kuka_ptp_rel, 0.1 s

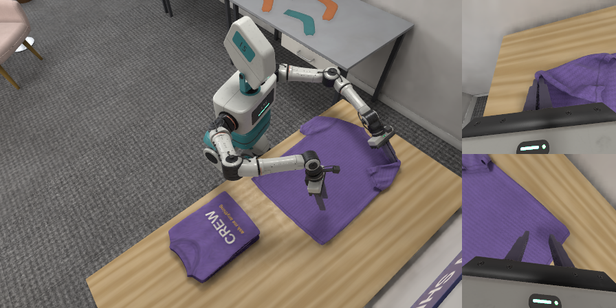R joints 118 40 -110 85 -86 75 26, 611 -249 895, 39 -2 -92, 27 -95 14, 53. L joints 92 26 -102 56 -105 38 23, 795 193 810, 73 -14 -67, -28 -96 -10, 3. Torso joints 190. Base. Camera 696 -886 2097, -39 43 -82, 81 58 -8

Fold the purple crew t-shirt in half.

R: PTP_REL {A1 -0.39, A2 0.46, A3 -0.58, A4 -1.01, A5 -0.62, A6 -0.48, A7 2.68}
R: GRIP(56.4)
L: GRIP(1.2)
